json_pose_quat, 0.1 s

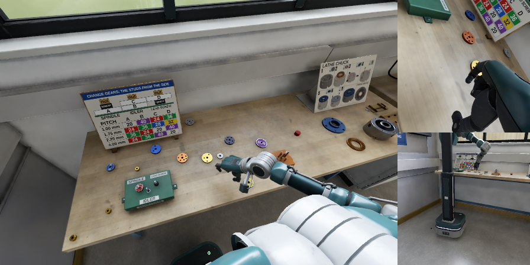R 341 -278 913, 0 0 -100, 87 50 0, 39, tips 15 10 115, 15 84 116, 6 44 74, -10 40 66, -21 39 59. Base. Head -25 51. Camera 119 -37 1601, 57 -26 -78, -42 -91 0
{"arm": {"position": [0.341, -0.278, 0.913], "rotation": [0.000, -0.502, -0.865, 0.000], "gripper": 0.039, "thumb": [0.015, 0.010, 0.115], "index": [0.015, 0.084, 0.116], "middle": [0.006, 0.044, 0.074], "ring": [-0.010, 0.040, 0.066], "little": [-0.021, 0.039, 0.059]}, "base": [0.000, 0.000, 0.000], "head": [-0.429, 0.894]}

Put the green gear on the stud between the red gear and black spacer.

{"arm": {"position": [0.346, -0.334, 0.904], "rotation": [0.001, -0.452, -0.892, 0.000]}}
